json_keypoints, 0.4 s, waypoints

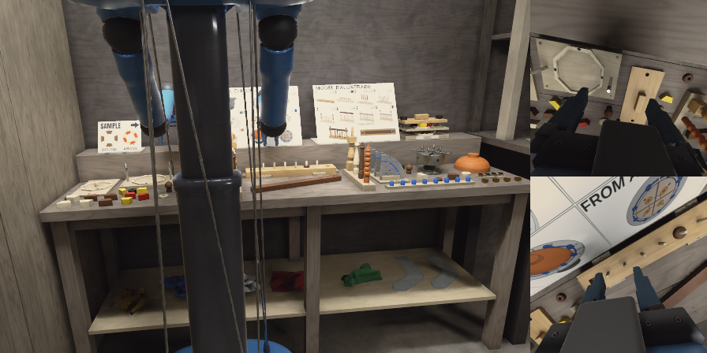R 635 -247 159, 19 -10 -98, -34 -94 3, 47. L 606 201 186, 0 0 -100, 0 -100 0, 94. Base. Camera -1051 -72 478, 96 -8 -27, -9 -100 -3
{"right": {"points": [612.6, -235.0, 276.1, 646.4, -215.5, 157.9, 624.0, -278.1, 159.9]}, "left": {"points": [605.9, 201.0, 306.1, 605.9, 144.1, 186.1, 605.9, 258.1, 186.2]}, "base": [0.0, 0.0, 0.000]}

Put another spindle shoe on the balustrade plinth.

{"right": {"points": [612.8, -61.5, 272.3, 656.0, -55.3, 155.7, 616.5, -108.8, 157.1]}, "left": {"points": [606.0, 201.2, 306.0, 606.0, 144.2, 186.0, 606.0, 258.2, 186.0]}}
